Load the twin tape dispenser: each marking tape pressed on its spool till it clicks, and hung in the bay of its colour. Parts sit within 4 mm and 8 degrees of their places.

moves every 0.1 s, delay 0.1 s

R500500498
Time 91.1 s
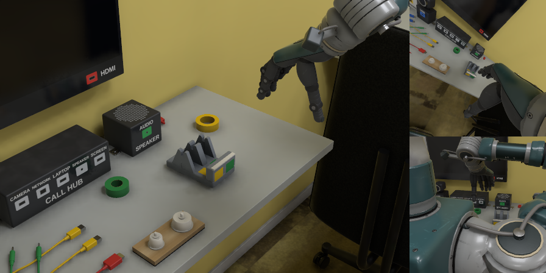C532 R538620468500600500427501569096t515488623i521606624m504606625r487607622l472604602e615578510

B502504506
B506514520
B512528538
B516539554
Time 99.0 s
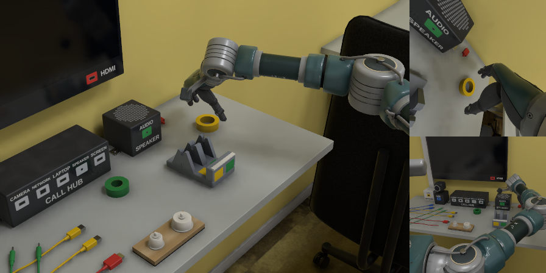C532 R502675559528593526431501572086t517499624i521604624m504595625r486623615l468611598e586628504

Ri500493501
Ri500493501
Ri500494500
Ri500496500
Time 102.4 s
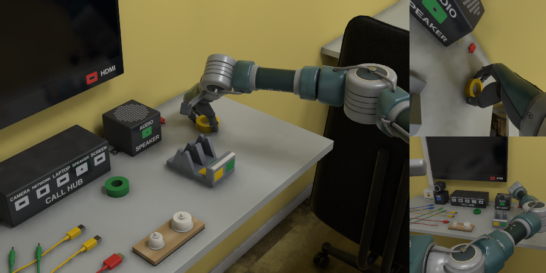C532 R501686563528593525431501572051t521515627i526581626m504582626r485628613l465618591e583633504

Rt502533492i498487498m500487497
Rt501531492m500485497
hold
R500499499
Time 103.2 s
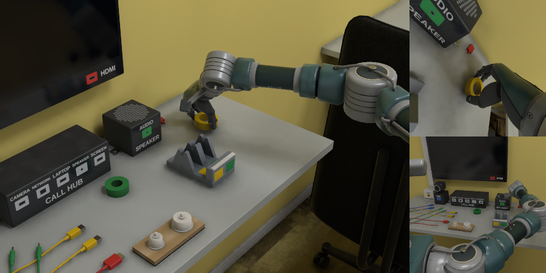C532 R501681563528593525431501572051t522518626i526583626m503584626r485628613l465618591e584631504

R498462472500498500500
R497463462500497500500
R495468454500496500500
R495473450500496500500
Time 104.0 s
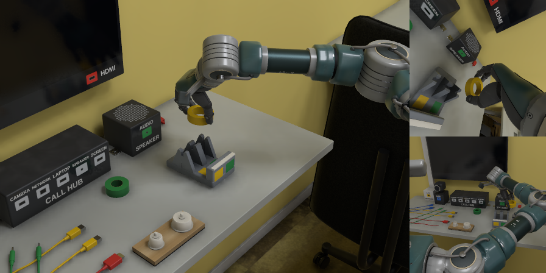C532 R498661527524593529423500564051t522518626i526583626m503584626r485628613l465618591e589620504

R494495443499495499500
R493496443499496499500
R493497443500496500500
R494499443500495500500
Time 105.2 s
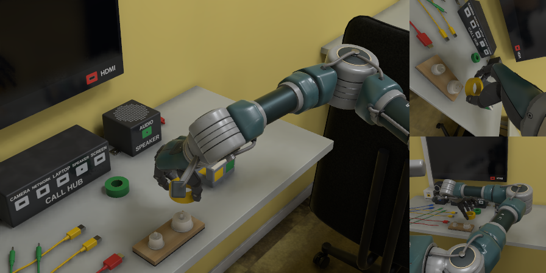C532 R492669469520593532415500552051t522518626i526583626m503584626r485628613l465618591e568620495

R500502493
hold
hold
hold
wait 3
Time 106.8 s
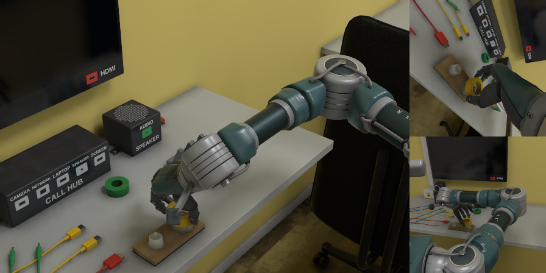C532 R491678465523592531415503552051t522518626i526583626m503584626r485628613l465618591e564624493

R500511499
R500512499
R500512499
R501512499
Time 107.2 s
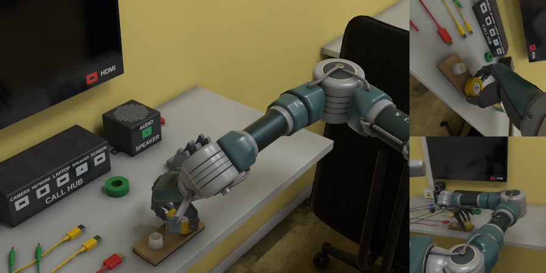C532 R491682465522592531415503552051t522518626i525583626m503584626r485628613l465618591e563626493

R501515499
hold
hold
R502512500
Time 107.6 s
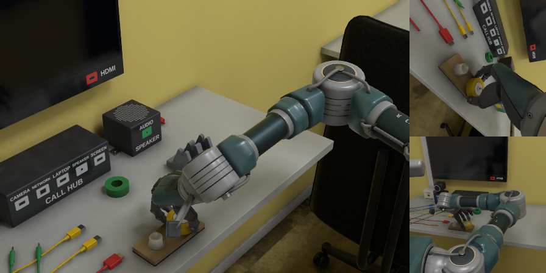C532 R490683465521593531415502552051t519517626i525582626m502584626r485628613l465618591e563627493

hold
hold
R502506500
R502500500
R502489500
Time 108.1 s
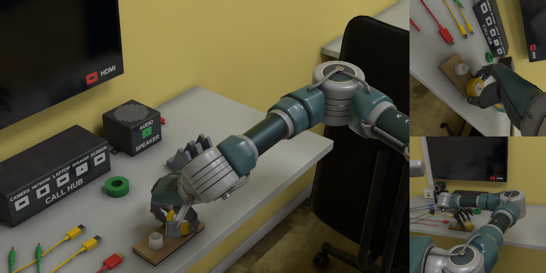C532 R490683465522592531415502552051t520517626i526582626m502584626r485628613l465618591e563626493

R502477501499500501500
R503469507495500505500
R506471514490501508500
R506477520486501510500
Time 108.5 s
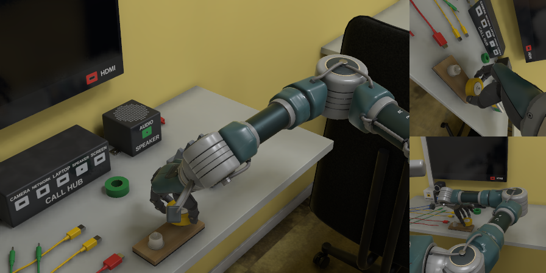C532 R491675467519595526415502552050t522517626i526582626m503584626r485628613l465618591e570623497

R505482521484501510500
R504486521484502510500
R505488520485502511500
R505490520485502511500
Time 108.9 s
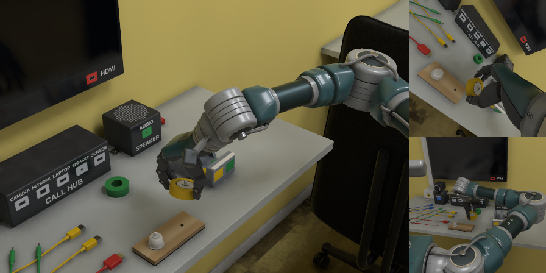C532 R492668476505600504416502554050t522517626i526582626m503584626r485628613l465618591e585626504

R506492520485501511500
R505494520484501511500
R505495520484502511500
R504494519485502511500
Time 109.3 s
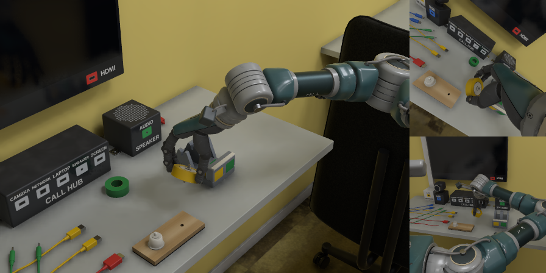C532 R493665484489598481416502555050t522517626i526582626m503584626r485628613l465618591e599630508

R505495519485502511500
R505496518485501511500
R505495519484501511500
R505495519484502511500
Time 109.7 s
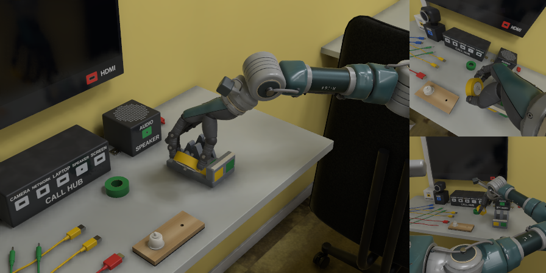C532 R494663490476590463417501556050t522517626i526582626m503584626r485628613l465618591e608634509

R505496519485502511500
R504496518485502511500
R504497519484502511500
R505497520484501511500
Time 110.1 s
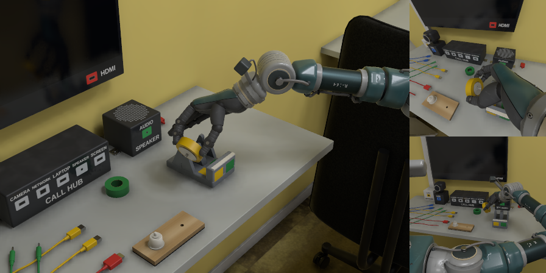C532 R495660499461572443419502558050t522517626i526582626m503584626r485628613l465618591e618638509

R505499521485501511500
R505501521486502511500
R504503520487502510500
R504503518489501508500
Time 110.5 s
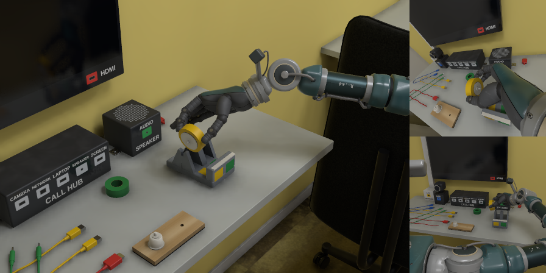C532 R497660508449551430420502560050t522517626i526582626m503584626r485628613l465618591e622643508

R503503514491501506500
R502502509494501504500
R501501504496500502500
R501500501498500501500
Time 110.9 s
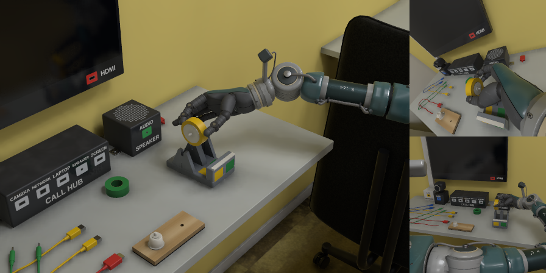C532 R497660514445539426420503561050t522517626i526582626m503584626r485628613l465618591e622646508

hold
hold
hold
hold
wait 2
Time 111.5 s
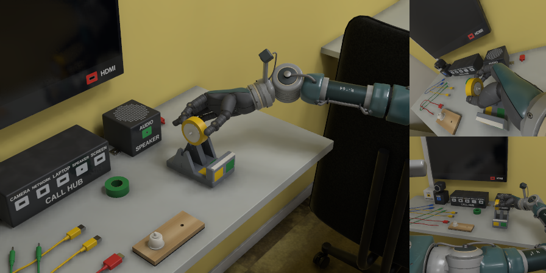C532 R498661514445538425421504561050t522517626i526582626m503584626r485628613l465618591e622647508

R496500503501499500500
R492502506501498500500e486502501
R491506507
R493509506500499500500
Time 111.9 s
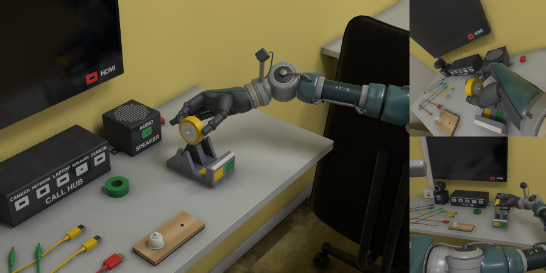C532 R495662517446538425419503559050t522517626i526582626m503584626r485628613l465618591e618647508

R496512503500499500500
R499513501
R500513499
R500511498
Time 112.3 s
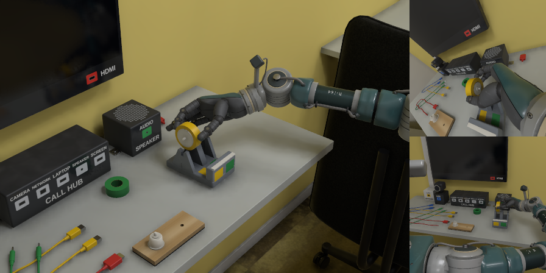C532 R494668518447538424419503558050t522517626i526582626m503584626r485628613l465618591e616650507

R500511498
R500510498
R500510498
R500510498
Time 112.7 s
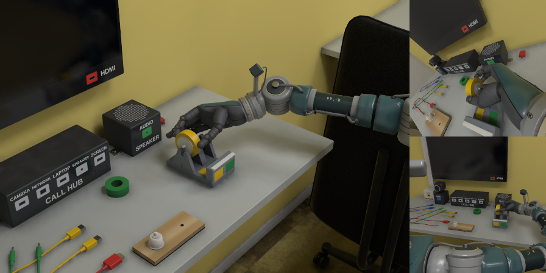C532 R494672518447538424419503558050t522517626i526582626m503584626r485628613l465618591e615652507

R501509499
R501507499e498508498
R500504498e498508498
R500501498
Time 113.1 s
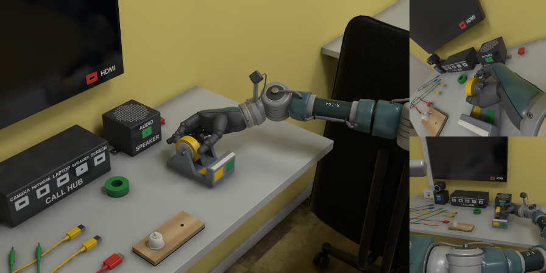C532 R494676518447538424419503558050t522517626i526582626m503584626r485628613l465618591e615655506

hold
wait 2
Rt495485499i501512500m500513500
Rt494472497i501516499m500516500
Ri501516498m500517500
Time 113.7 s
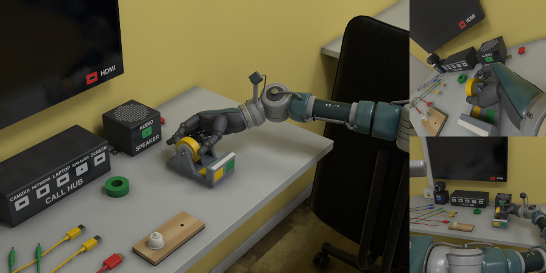C532 R494676518447538424419503558052t522517626i526583626m503585626r485628613l465618591e615655506

Rt496479496i499509498m500507499
Rt498497499i496499500m501497499
Rt500506501i495495501m501494500
Rt500510502m501495500
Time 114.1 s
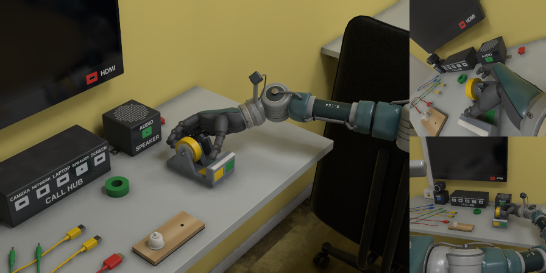C532 R494676518447538424419503558092t515490623i525598625m503597625r485628613l465618591e615655506

Rt501508501i498497501
Ri499499500
hold
hold
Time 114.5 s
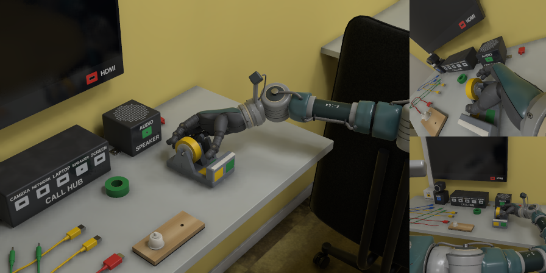C532 R494676518447538424419503558079t516500624i522593625m504594625r485628613l465618591e615655506

hold
R500494498
R500487498
R500474498501500500500
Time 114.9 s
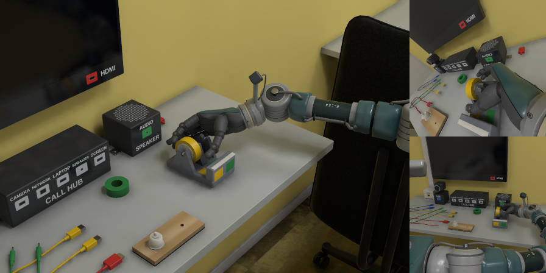C532 R494674518447538424419503558079t516500624i521593625m504594625r485628613l465618591e615654507

R499466497503499499500
R494468494509498497500
R488478491514496494500
R484486488517495493500
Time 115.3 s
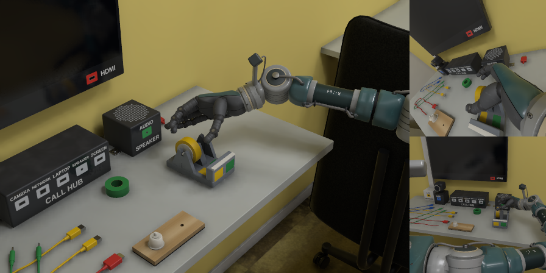C532 R492663517450546427418501557079t516500624i521593625m504594625r485628613l465618591e612648508

R483491488517495493500
R484494488518495494500
R485496488518495494500
R486499488518495493500
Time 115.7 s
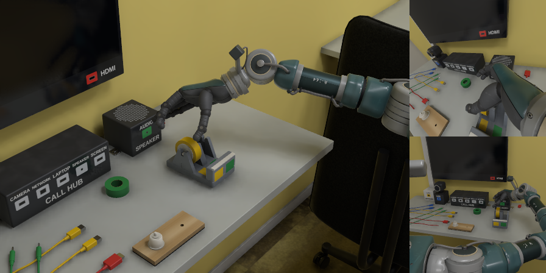C532 R485661513460567438413495550079t516500624i521593625m504594625r485628613l465618591e604643508

R485500488518495493500
R485501488517495493500
R486502488517495493500
R486502488518495494500
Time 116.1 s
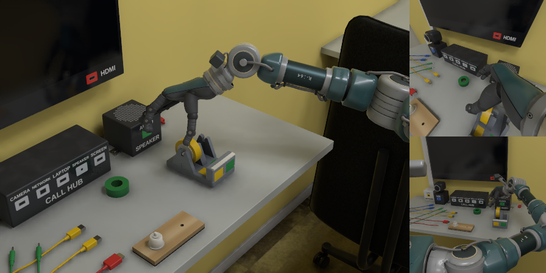C532 R480662509472584454409493542079t516500624i521593625m504594625r485628613l465618591e595638507

R486502488518494494500e478486496
R486502487518494493500e478486495
R486502488518495493500
R485503487517495494500
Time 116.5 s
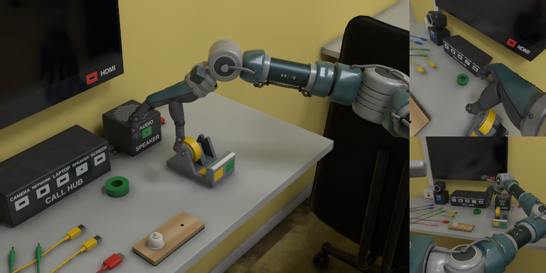C532 R474664505483596476406491532079t516500624i521593625m504594625r485628613l465618591e586633505

R486503488517495494500
R486503488518495493500
R485503487518495493500
R484505486518495494500
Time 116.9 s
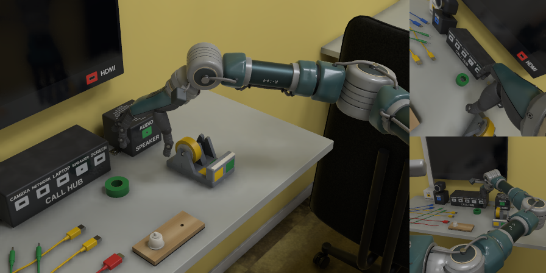C532 R468665502493600500403493523079t516500624i521593625m504594625r485628613l465618591e577629501

R484506486517495494500
R484508486516495494500
R484508486515496494500
R486508488513496495500
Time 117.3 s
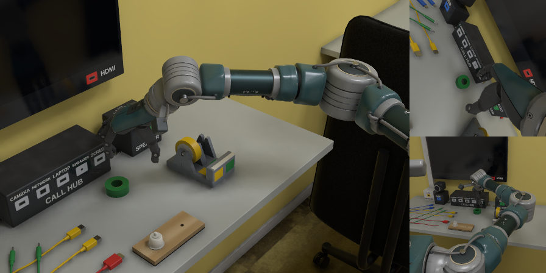C532 R462668497501597523401497514079t516500624i521593625m504594625r485628613l465618591e566626495

R488507490510497497500
R492506493507498498500
R496503495504499499500
R499501497
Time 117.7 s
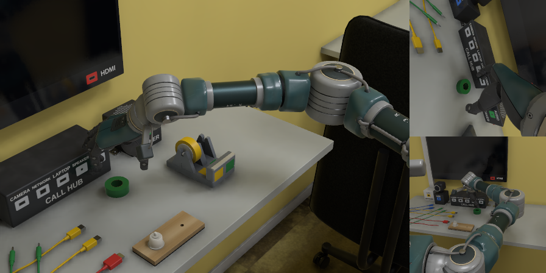C532 R457671495504594535401500511079t516500624i521593625m504594625r485628613l465618591e562626492

R500500498501500500500
hold
hold
hold
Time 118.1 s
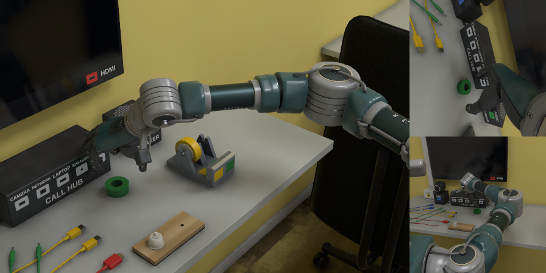C532 R457671494504593537401500510079t516500624i521593625m504594625r485628613l465618591e561626491

Rt500499500i500502500r500498501
Rt499495500i501506500m501504500r500477508l502492506
Rt499491499i502508500m502508500r502435500l507458515
Rt499490499i502507500m502511500r504417466l513428495
Ri501507499m502509500r505439451l511432465
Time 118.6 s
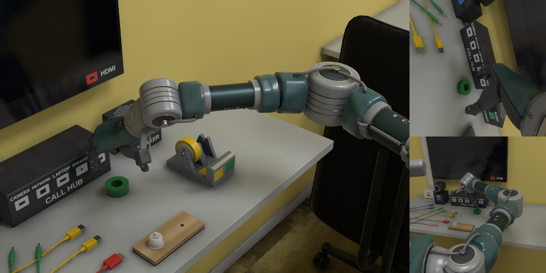C532 R457671494504593537401500510095t515492624i523602625m505601626r487564613l474577605e561626491

Rt500496499r502475457l505461458
Rl502491470
Rr500499493l501500489
Rt500507502i500497501m500497500r500501495l501501495
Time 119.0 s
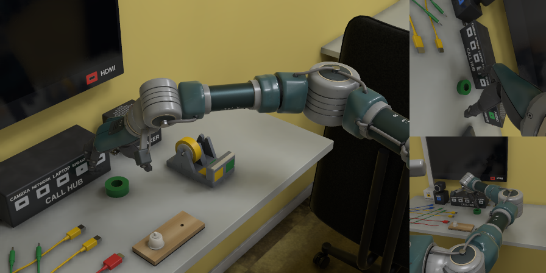C532 R457671494504593537401500510096t515488623i523606624m507606626r490539570l478539561e561626491

R499503500t500513502i500492502m500492500
R498508502t500516501i500489501m500489500
R496517504i500488500m500489500
R494523506t500502500i500490500m500490500
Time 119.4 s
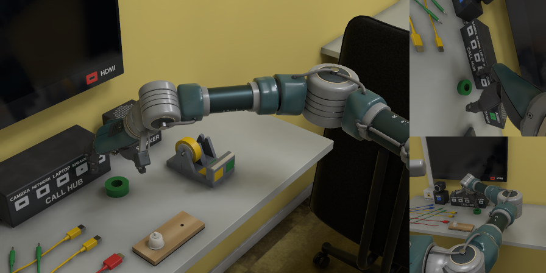C532 R456675495504593537401500510076t515504625i523594626m507596625r490540566l479539559e560628491

R495525505t500501500i500497500m500495500
R497522502t500502500m500501500
R499516500t500509500i500499500m500499500r500500499
R501512499t500501500i500499500m500498500
